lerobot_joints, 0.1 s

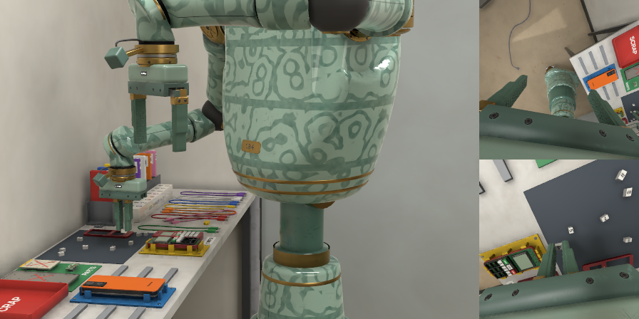R joints -27 31 12 108 63 -100 -6, 213 -428 64, 0 -1 -100, 58 -81 1, 13. L joints 90 34 -89 102 124 -109 103, 441 135 360, 0 0 -100, 0 -100 0, 110. Torso joints 500. Base. Camera 1001 1070 503, -60 -78 -16, -79 61 0
{"right_j1.pos": -26.7, "right_j2.pos": 30.9, "right_j3.pos": 11.8, "right_j4.pos": 107.9, "right_j5.pos": 63.1, "right_j6.pos": -99.6, "right_j7.pos": -5.5, "right_grip.pos": 11, "left_j1.pos": 89.7, "left_j2.pos": 33.7, "left_j3.pos": -89.4, "left_j4.pos": 101.7, "left_j5.pos": 123.6, "left_j6.pos": -109.3, "left_j7.pos": 103.2, "left_grip.pos": 100, "t1.pos": 499.6, "forward.pos": 0.0, "left.pos": 0.0, "turn_left.pos": 0.0}

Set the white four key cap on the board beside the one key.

{"right_j1.pos": -32.3, "right_j2.pos": 34.3, "right_j3.pos": 7.6, "right_j4.pos": 112.7, "right_j5.pos": 61.6, "right_j6.pos": -95.1, "right_j7.pos": -21.1, "right_grip.pos": 8, "left_j1.pos": 89.7, "left_j2.pos": 33.7, "left_j3.pos": -89.4, "left_j4.pos": 101.7, "left_j5.pos": 123.5, "left_j6.pos": -109.3, "left_j7.pos": 103.2, "left_grip.pos": 100, "t1.pos": 499.6, "forward.pos": -0.1, "left.pos": -0.1, "turn_left.pos": 0.0}
